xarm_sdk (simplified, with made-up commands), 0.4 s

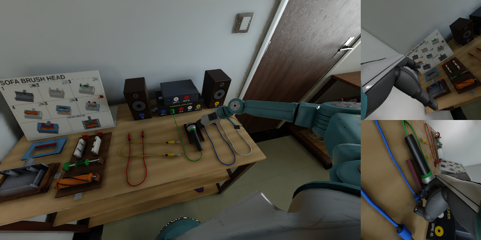R 527 -327 9, 48 -5 -88, 14 99 2, 0, tips 17 36 107, 18 59 109, 7 43 74. L 417 380 418, 0 0 -100, -100 0 0, 96, tips 15 12 123, 21 -106 124, 4 -106 125. Base. Head -23 47. Camera 160 -30 531, 63 -27 -73, -39 -92 0
right.set_servo_cartesian([526.8, -326.6, 8.8, 178.8, 28.7, 171.4])
right.set_gripper_position(2)
right.move_thumb(17.3, 36.1, 106.8)
right.move_index(17.9, 59.4, 109.3)
right.move_middle(6.7, 43.1, 73.9)
left.set_servo_cartesian([417.1, 380.1, 418.1, -179.8, -0.1, -90.0])
left.set_gripper_position(850)
left.move_thumb(15.2, 12.0, 123.1)
left.move_index(21.2, -105.6, 124.2)
left.move_middle(4.1, -106.2, 125.3)
base.move(0.0, 0.0, 0.0)
head.move(-23.2, 47.0)

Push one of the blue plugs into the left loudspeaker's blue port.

right.set_servo_cartesian([525.8, -330.5, 0.8, 180.0, 28.4, 172.0])
right.set_gripper_position(1)
right.move_thumb(18.5, 46.6, 100.2)
right.move_index(20.1, 47.1, 102.0)
right.move_middle(6.7, 43.2, 69.7)
left.set_servo_cartesian([418.2, 379.4, 418.1, -179.8, 0.0, -90.0])
head.move(-23.0, 47.0)
